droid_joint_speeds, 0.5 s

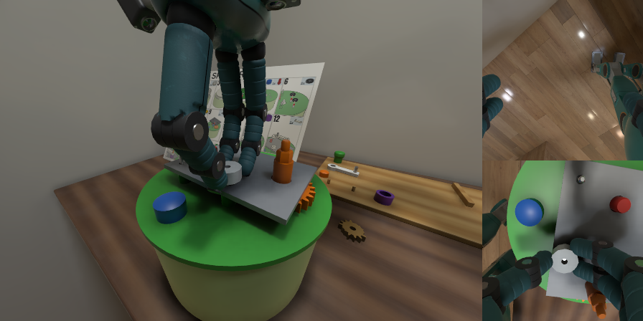R joints 101 46 -72 122 100 -88 134, 321 -40 156, -1 1 -100, 81 -59 -1, 15, tips 0 -17 145, 12 15 146, -12 16 146. L joints 90 127 -56 127 -56 101 -63, 233 419 302, 1 0 -100, -1 -100 0, 112, tips 0 65 146, 12 -64 147, -12 -64 147. Torso joints 478. Base. Head -14 24. Camera 197 -22 216, 89 -22 -41, -24 -97 0

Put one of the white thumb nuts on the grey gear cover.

[0.03, 0.01, -0.04, 0.00, 0.00, 0.03, 0.77, 0.89, 0.000, -0.026, 0.010, 0.000, 0.016, 0.005, 0.000, 0.023, 0.007, 0.00, 0.00, 0.00, 0.00, 0.00, 0.00, 0.00, 0.11, 0.000, 0.000, 0.000, 0.000, 0.000, 0.000, 0.000, 0.000, 0.000, 0.000, 0.000, 0.000, 0.000, 0.00, 0.00]
